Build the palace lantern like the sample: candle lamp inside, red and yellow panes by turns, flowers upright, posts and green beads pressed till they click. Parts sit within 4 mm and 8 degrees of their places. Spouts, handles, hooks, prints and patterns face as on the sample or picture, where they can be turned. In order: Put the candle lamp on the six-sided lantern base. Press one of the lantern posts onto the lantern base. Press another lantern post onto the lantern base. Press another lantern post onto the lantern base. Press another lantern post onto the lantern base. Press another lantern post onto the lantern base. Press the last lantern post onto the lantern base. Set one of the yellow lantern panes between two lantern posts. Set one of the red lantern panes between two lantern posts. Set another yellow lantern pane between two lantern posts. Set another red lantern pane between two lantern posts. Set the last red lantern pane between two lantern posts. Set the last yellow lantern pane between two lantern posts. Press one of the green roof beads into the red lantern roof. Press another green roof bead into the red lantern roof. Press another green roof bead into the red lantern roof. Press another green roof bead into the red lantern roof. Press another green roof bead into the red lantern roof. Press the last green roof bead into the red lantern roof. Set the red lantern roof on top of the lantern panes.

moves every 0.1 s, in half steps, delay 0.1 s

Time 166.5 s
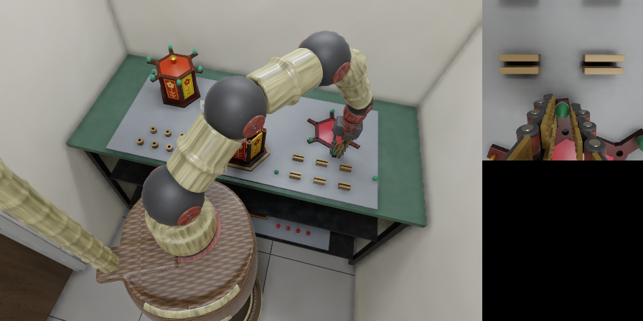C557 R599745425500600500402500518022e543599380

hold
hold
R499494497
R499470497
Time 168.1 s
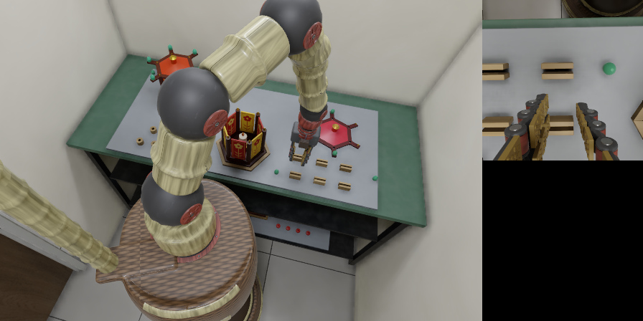C557 R552738408501600500402501521033e518574374

R422508469
R454504481
R482500490
hold
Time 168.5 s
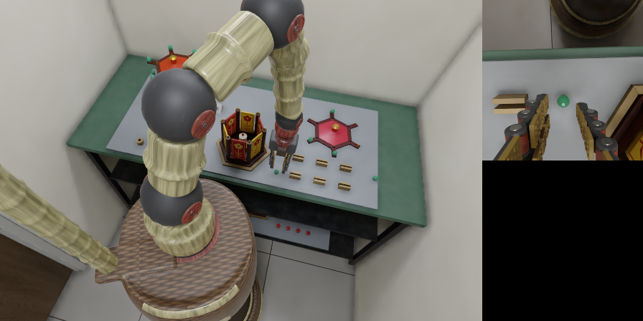C557 R539739403501600500402501522033e514573374

hold
hold
hold
R496520500
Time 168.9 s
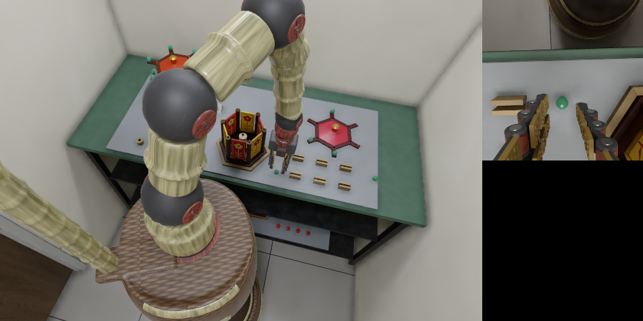C557 R539740403500600500402500522033e514573374

R496542500502500501496
R494540498
R496520498
R496504498
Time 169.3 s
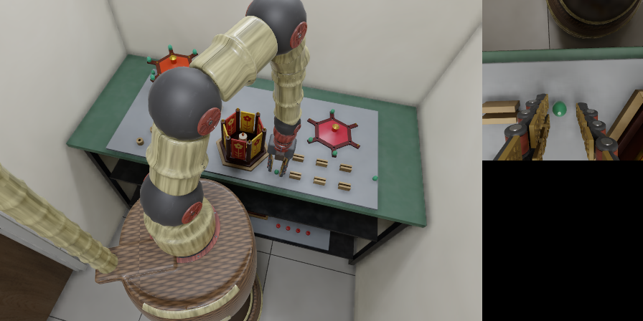C557 R538747404500600500402500522033e516579378

hold
hold
R499498497500500500471
hold
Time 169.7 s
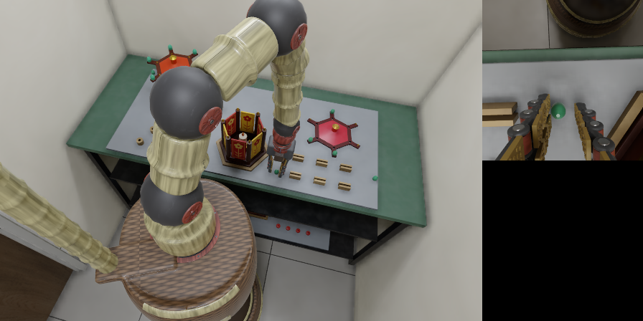C557 R538747403500600500402500522028e516579378

hold
hold
hold
hold
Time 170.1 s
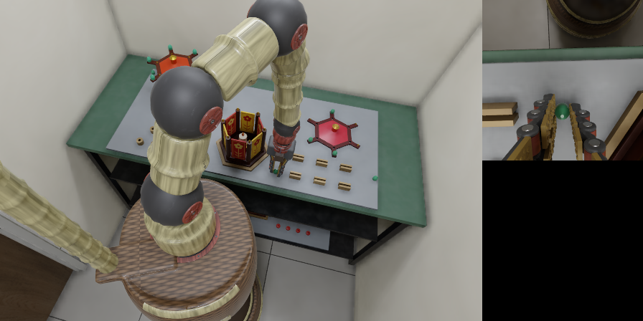C557 R538748403500600500402500522016e517579378

R501482498
R506458500
R523440507
R549434518
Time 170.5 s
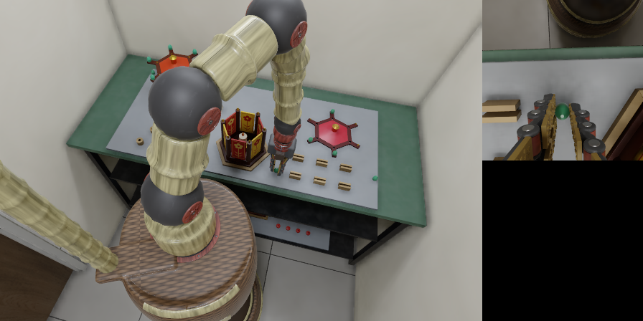C557 R539742404500600501402500522015e515574375

R573442527
R588458533
R594476535
R596486536
